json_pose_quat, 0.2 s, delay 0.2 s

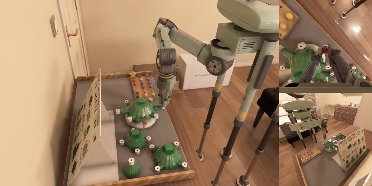R 546 109 105, 0 0 -100, -70 72 0, 17. Base. Camera 798 901 756, -13 -80 -59, -99 16 0
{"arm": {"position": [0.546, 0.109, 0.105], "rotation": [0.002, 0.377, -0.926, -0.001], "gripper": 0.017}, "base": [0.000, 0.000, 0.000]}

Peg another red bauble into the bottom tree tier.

{"arm": {"position": [0.546, 0.109, 0.103], "gripper": 0.012}}
